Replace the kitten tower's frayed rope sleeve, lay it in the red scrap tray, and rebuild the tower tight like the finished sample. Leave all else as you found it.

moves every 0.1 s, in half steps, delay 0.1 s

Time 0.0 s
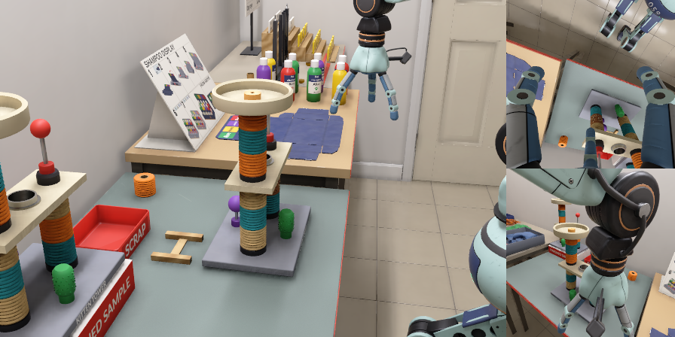C524 R568607585500600500467500405142t500418647i571541647m429541647e628512531

hold
Rt500498499i502501499m498501499
Rt500490495i509505495m491505495
Rt500481488i518510489m482510489
Rt500477483i521512484m479512484
Rt500482485i517510486m483510486
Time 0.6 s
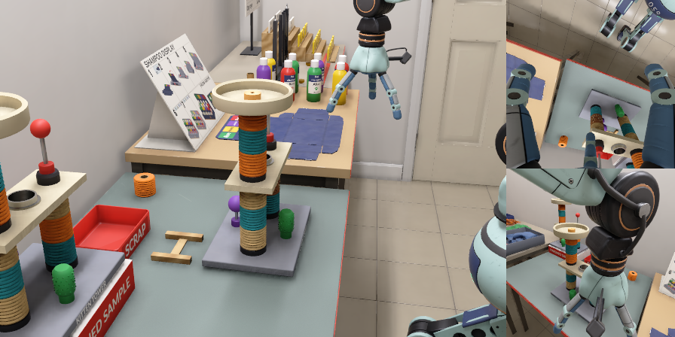C524 R568607585500600500467500405142t500405639i582547640m418547640e628512531

hold
hold
hold
hold
R500496500
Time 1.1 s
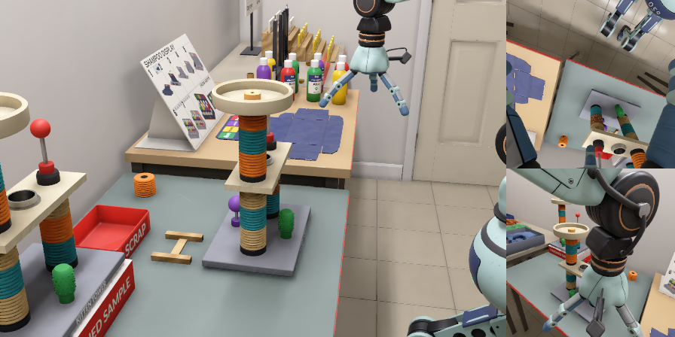C524 R568607585500600500467500405142t500391627i595555629m405555629e628512531

R500484500e502486501
R500470500e502470501
R500458500e502460501
R500450500e504460500
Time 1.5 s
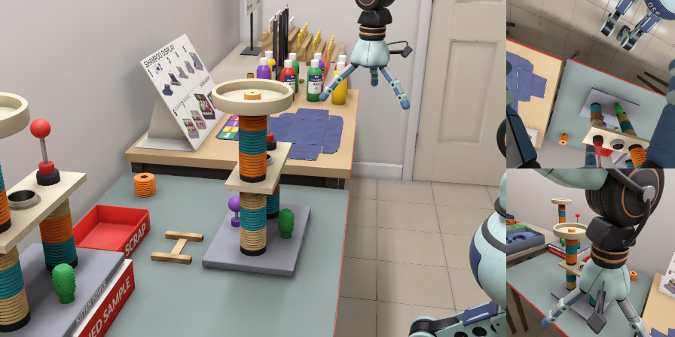C524 R568602585500600500467500405142t500391627i595555629m405555629e628509531

R500450500e503460499
R497460501e502462501
R497462501e500462500
R500460500e502460501
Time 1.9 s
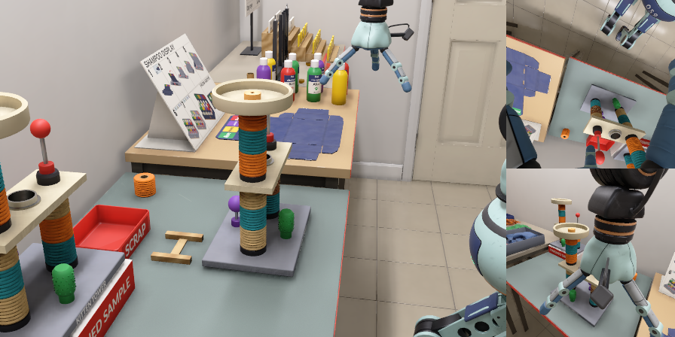C524 R568592585500600500467500405142t500391627i595555629m405555629e629501531

R500458500e502458501
R500460500e500458500
R498458499e500456500
R498460499e499456502
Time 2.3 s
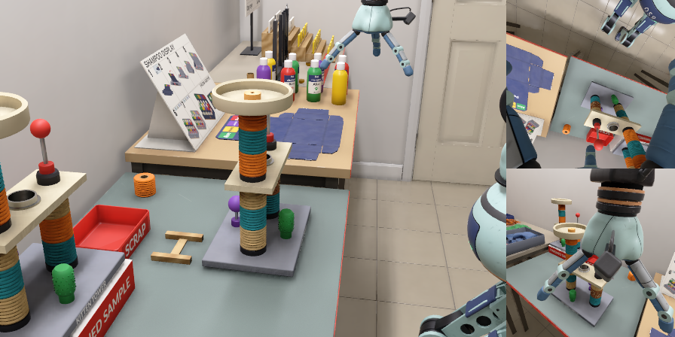C524 R568583585500600500467500405142t500391627i595555629m405555629e629492531

R500464500e499454502
R502474501e496454505
Re496472505
hold
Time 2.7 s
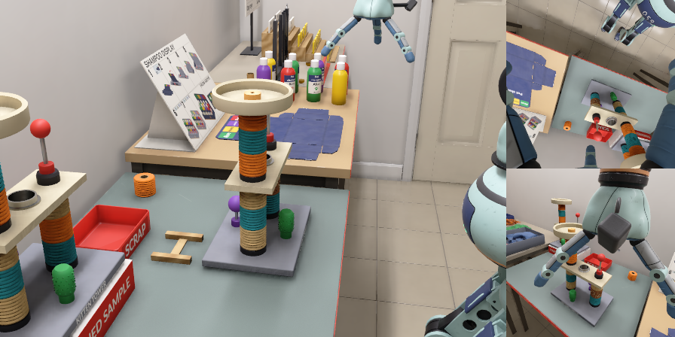C524 R568576585500600500467500405142t500391627i595555629m405555629e628482531

hold
R503496497
hold
R497500501500502500500t500504503i497498502m503498502
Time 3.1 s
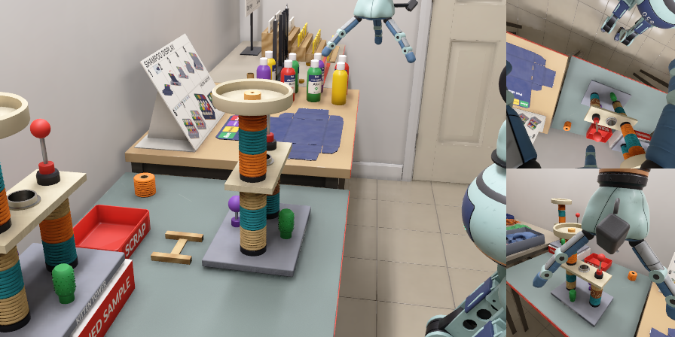C524 R569576585500600500467500405142t500391627i595555629m405555629e628481532

R496494485500530500500t500505504i495497503m505497503
R494486464500568500500t500505504i495497503m505497503
R493484453500592500500t500505504i495497503m505497503
R490486449500598500500t500505504i496498503m504498503
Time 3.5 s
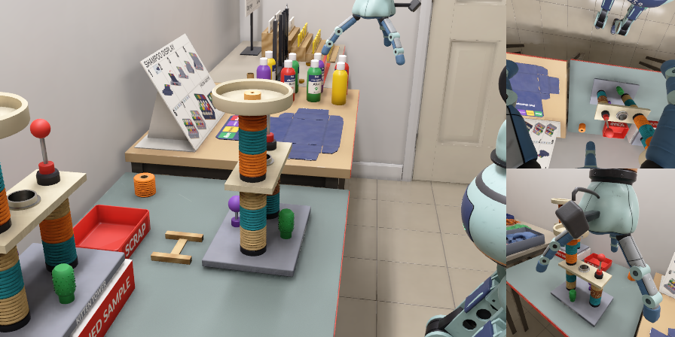C524 R567575580500600500438500421142t500396631i589551633m411551633e630481530

R489488451500598500500t500504504
R490488449498600499500t500505503i490494506m510494506
R490488449498600499500t500501501i499500500m501500500
R490488449500598500500
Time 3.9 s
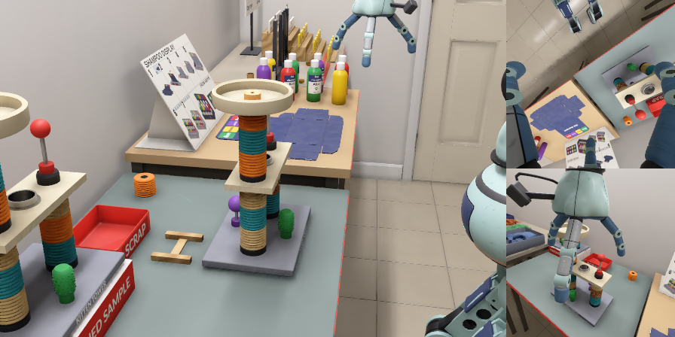C524 R565572569501600501401501484142t500402635i583548637m417548637e635481528

R490488449499600502500t500499500i504502498m496502498
R490490449499602502500i502501499m498501499
R489490451500600500500
R490488449498600499500
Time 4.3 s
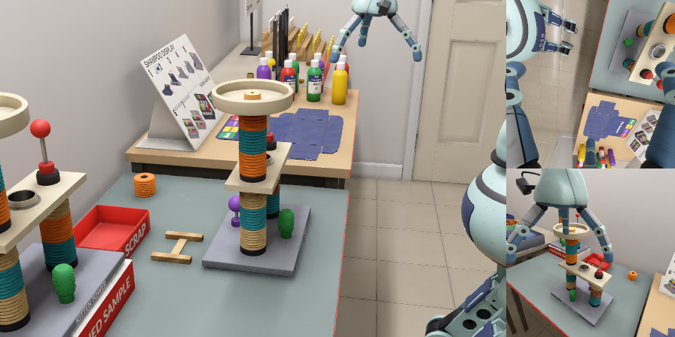C524 R563570558500600501417500555142t500401635i586550635m414549635e639481527

R490488449497600501500
R490488449499600502500
R490488449500600500500
R490490449500600500500
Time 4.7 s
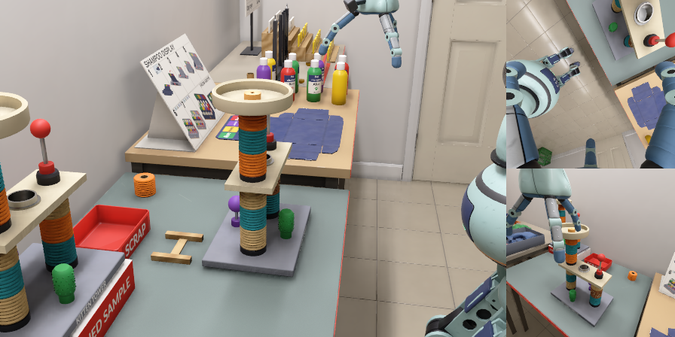C524 R561567547500600500476500597142t500401635i586550635m414549635e642481528

R490490449500600500500
R492488450499600502500
R492488450499602502500
R490490449500600500500
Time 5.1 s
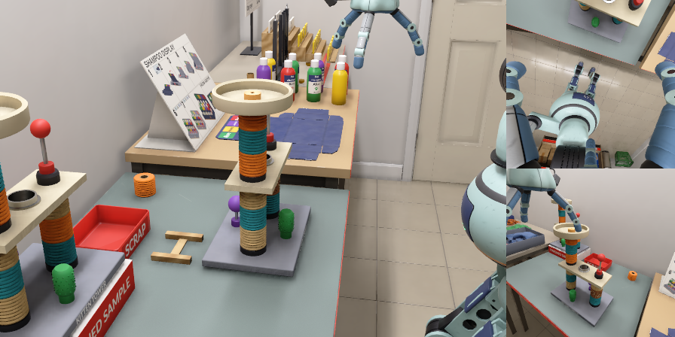C524 R559565536500600501549499587142t500401635i586550635m414549635e643481530

R489492451498594499500
R492492455498588499500
R495494472500558500500
R498498490499522502500
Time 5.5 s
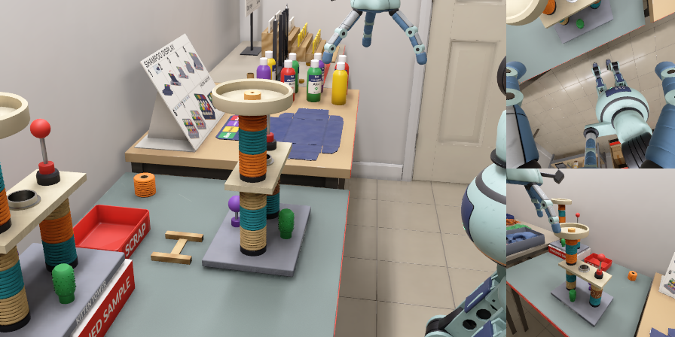C524 R558563526500600500592499539142t500401635i586550635m414549635e641481532

hold
R500500500
R500500500500500500500
B505502500
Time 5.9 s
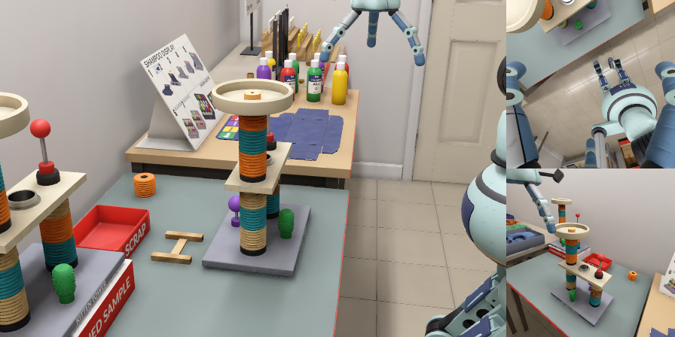C524 R557563526500600500594500534142t500401635i586550635m414549635e641481532

B515506500
B528510500
B540515500
B549519499
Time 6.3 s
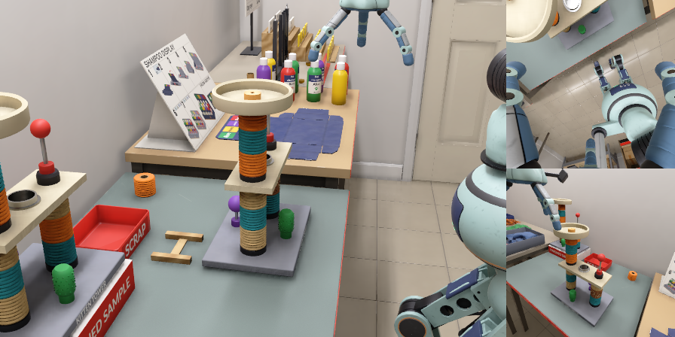C524 R550563526499600500594501534142t500401635i586550635m414549635e635481532

B555521499
B559522500
B559522500
B555521500
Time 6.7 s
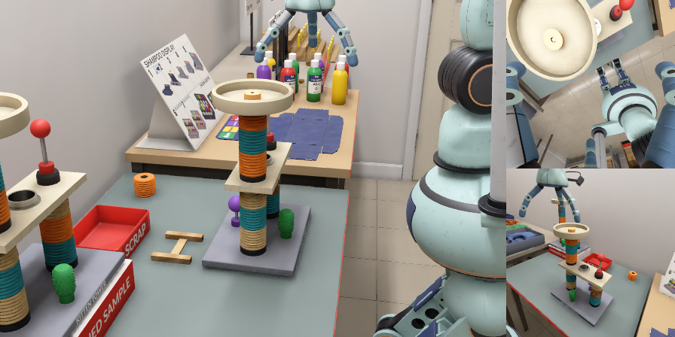C524 R523563525500600500594500534142t500401635i586550635m414549635e611481532

B549518499
B540515499
B530511500
B518507500
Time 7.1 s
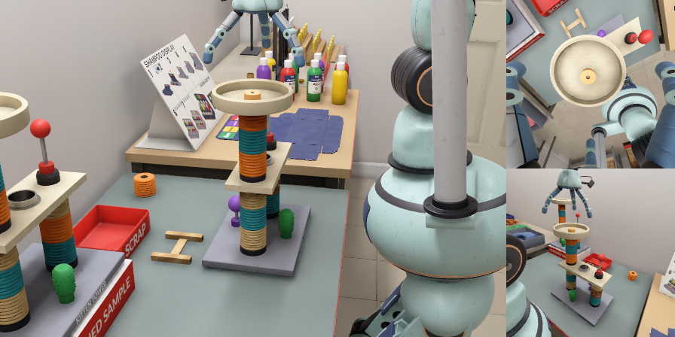C524 R501563525500600500594500534142t500401635i586550635m414549635e587481531

hold
hold
R517520501 B500500500
R520544505500502500500
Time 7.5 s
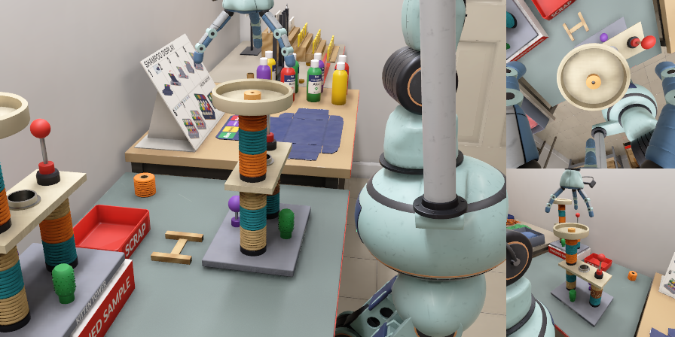C524 R499564525500600500594500534142t500401635i586550635m414549635e582481531

R511558505
R505560502
R504556500
R503548499
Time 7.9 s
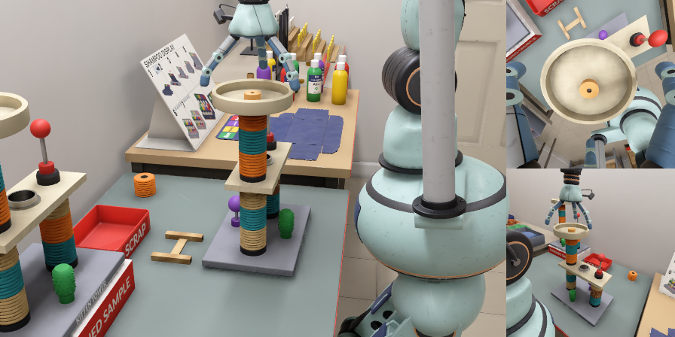C524 R501576525500600500594500533142t500401635i586550635m414549635e582481531

R500530500
hold
hold
Rt500506505i495497505m505497505
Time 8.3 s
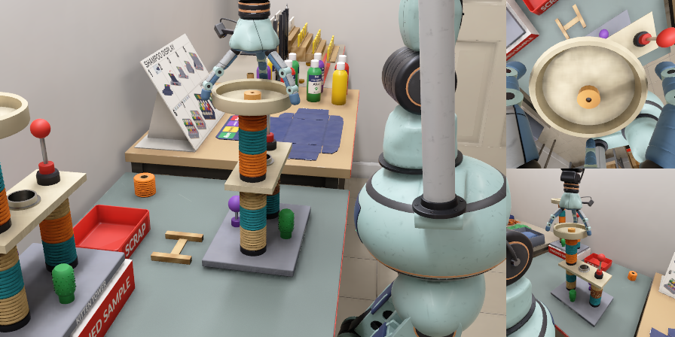C524 R501581525500600500594500533142t500401635i586550635m414549635e579481531

Rt500512508i490494508m510494508
Rt500513508i489494508m511494508
Rt500512507i488493508m512493508
Rt500497498i489494505m511494505
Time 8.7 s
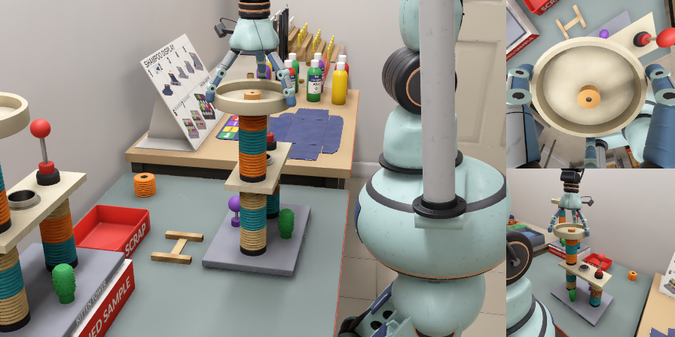C524 R501581525500600500594500533142t500410642i577545643m423544643e579481531

Ri501500500m510494503
Rt500509503i488492505m510494504
Rt500533509i461477508m536480507
Rt500554509i433461500m561466499
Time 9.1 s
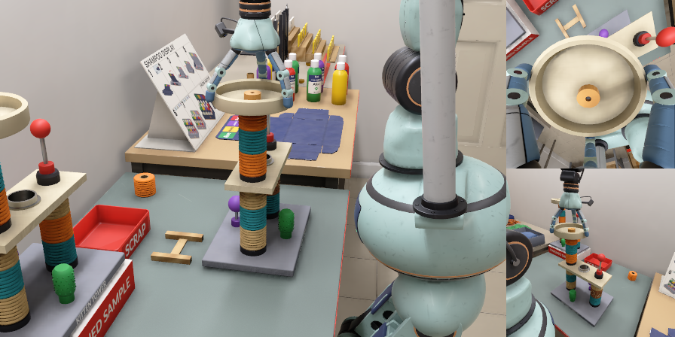C524 R501581525500600500594500533142t500410641i575543644m429540645e579481531

Rt500558506i428457494m570460492
Rt500557505i430456494
Rt500556505
Ri432455494
hold
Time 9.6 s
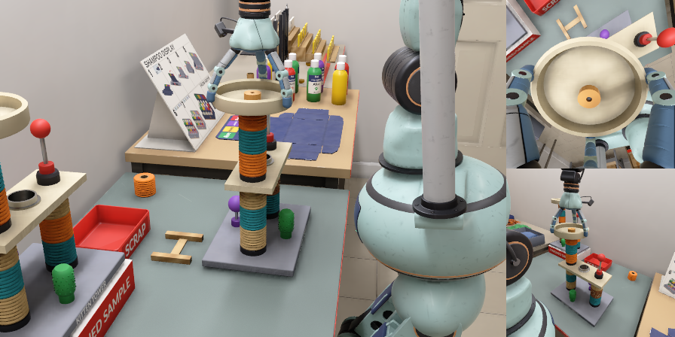C524 R501581525499600499594501533142t500412642i571543644m430540646e579481531

hold
R500502500501454498500t500557505i433454494m568460492
R500502500501408498500
R500502500503392499500t500558505i434453494
R501502498503390499500
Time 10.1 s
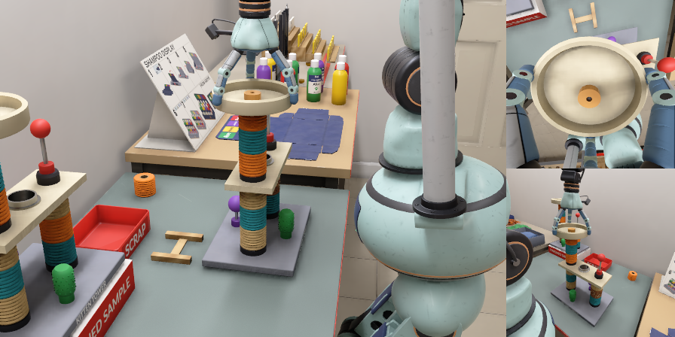C524 R501581526499600499572501569142t500412642i571544644m430540646e579481531

R501502498501388498500
R501500498502388501500i434452494
R502500496502386501500t500558505i433451494m566458492
R502502495502390501500
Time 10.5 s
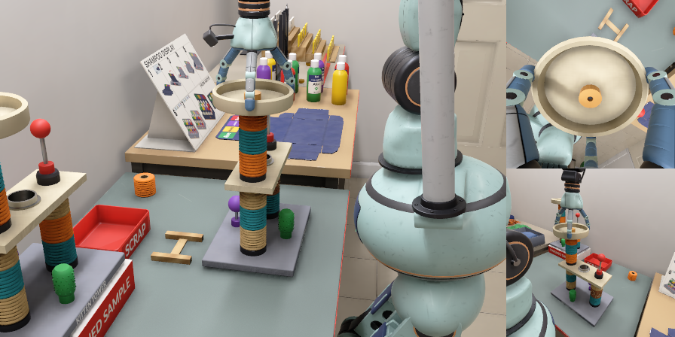C524 R501581526500600499498501600142t500413642i572544644m431541646e579481530

R502502495502390501500
R502500495501388503500m565458493
R503502493501390503500
R505502494501388503500
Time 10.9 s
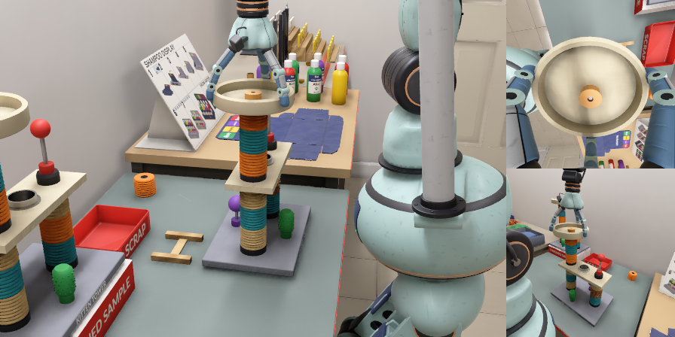C524 R501581526500600499426500567142t500413643i572544644m431541646e578481530

R505502494499388502500t500558505i434450495m565458494
R504502495499388502500
R504502495499388502500
R506502496499388502500
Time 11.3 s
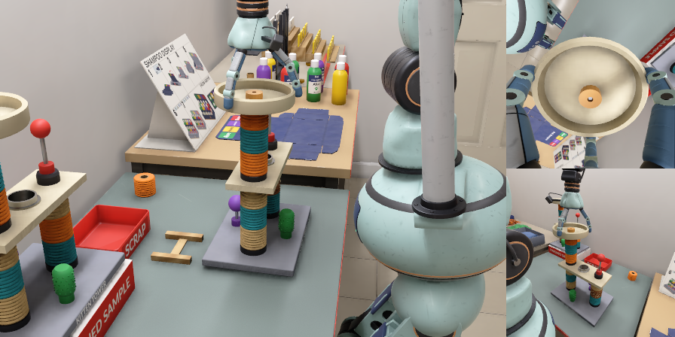C524 R500581526500600500400500492142t500413642i572544644m431541646e578481531

R506502496497388501500i435449494m564459494
R505502498498390499500
R507502499498390499500
R508502501498388499500
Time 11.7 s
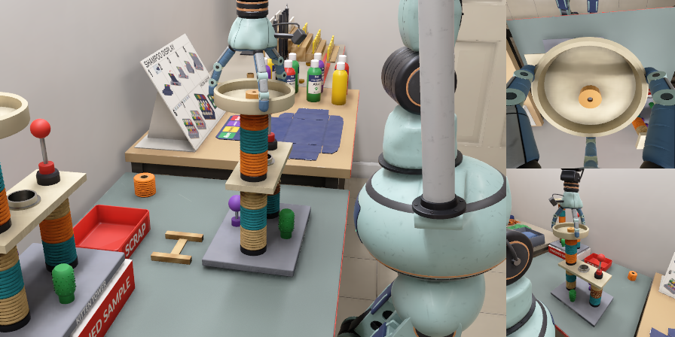C524 R500581525500600501439501421142t500413642i572544644m431541646e578481531

R508502501496390498500t500559505i436449494m563459495
R508502501496386498500
R506500505498388499500
R506500507498388499500
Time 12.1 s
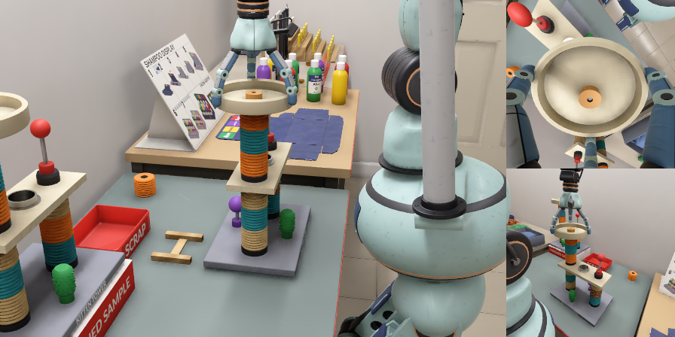C524 R500581524499600501516501401142t500413642i572544644m431541646e579481531

R506500507498388499500i437448495m562459496
R503500508499390497500t500546508i445461502m548469503
R501500507499390497500t500515505i483487506m516490505
R501500507499396497500t500499500i501500501m500501501
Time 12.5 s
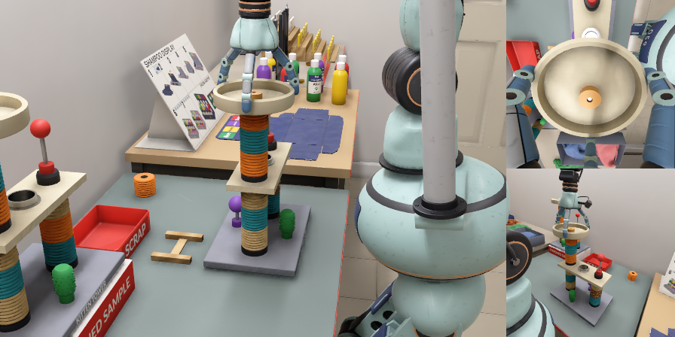C524 R501581524499600501583501445142t500412642i571544644m430541645e579481531

R499500506499436497500t500497499i503501500m499502500
R498500504499474497500t500496499i505501499m498502500
Rt500489493i512504492m490506493
R499500502t500492494i513504491m489506491
